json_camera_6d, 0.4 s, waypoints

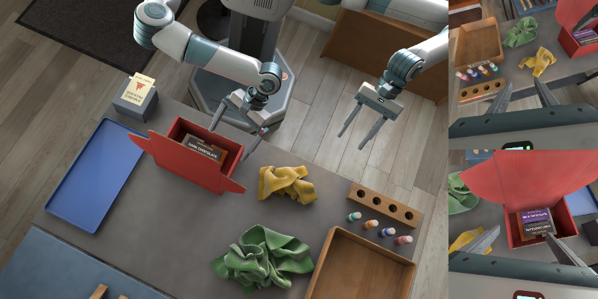R 13 -23 1164, -41 65 64, -72 -66 21, 128. L 390 -32 1143, -39 76 51, -83 -53 16, 60. Base. Camera 1224, 5 -35 -93
{"right": {"position": [0.013, -0.023, 1.164], "rotation": [-0.565, 0.375, -0.735, -0.717, -0.664, 0.212], "gripper": 0.128}, "left": {"position": [0.390, -0.032, 1.143], "rotation": [-0.397, 0.362, -0.843, -0.830, -0.534, 0.162], "gripper": 0.060}, "base": [0.000, 0.000, 0.000]}

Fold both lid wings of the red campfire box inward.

{"right": {"position": [0.013, -0.023, 1.164], "rotation": [-0.565, 0.375, -0.735, -0.717, -0.664, 0.212], "gripper": 0.128}, "left": {"position": [0.390, -0.031, 1.143], "rotation": [-0.397, 0.362, -0.843, -0.830, -0.533, 0.162], "gripper": 0.060}, "base": [-0.006, 0.076, -0.084]}
